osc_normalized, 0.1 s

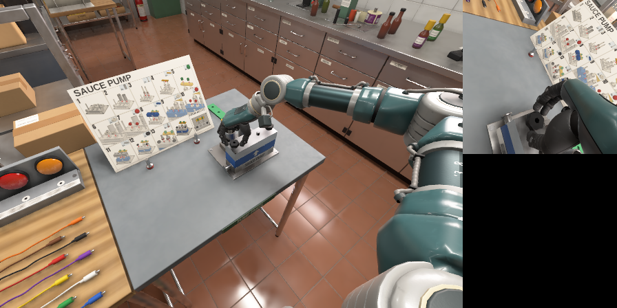R 560 -230 987, 0 2 -100, 58 81 1, 32, tips 15 23 124, 24 70 125, 6 70 125, -10 40 65, -22 40 59. Base. Head -23 49. Camera 125 -36 1473, 61 -26 -75, -39 -92 0

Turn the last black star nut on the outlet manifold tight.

[0.000, 0.000, 0.000, 0.000, 0.000, 0.000, 0.33, 0.000, 0.000, 0.000, 0.000, 0.000, 0.000, 0.000, 0.000, 0.000, -0.002, 0.001, 0.006, 0.000, 0.000, 0.000, 0.000, 0.000, 0.000, 0.000, 0.000]
